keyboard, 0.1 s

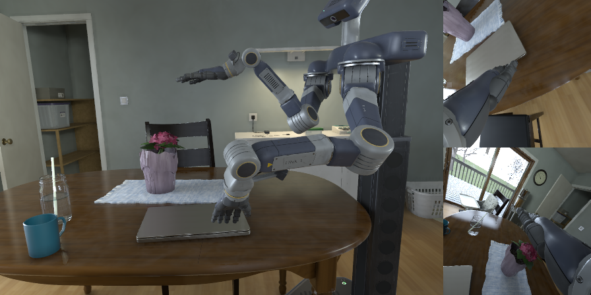R -89 -10 1051, -48 88 -4, -84 -45 32, 28, tips 56 104 75, 26 140 101, 5 154 102, -17 145 97, -40 121 87. L 37 355 657, 3 99 -17, 20 -17 -96, 29, tips 55 -104 75, 26 -141 100, 5 -153 102, -17 -145 97, -39 -122 87. Camera 1198, 0 18 98, 100 3 0

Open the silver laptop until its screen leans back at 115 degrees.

R> d4 f2 s17 q1 j2
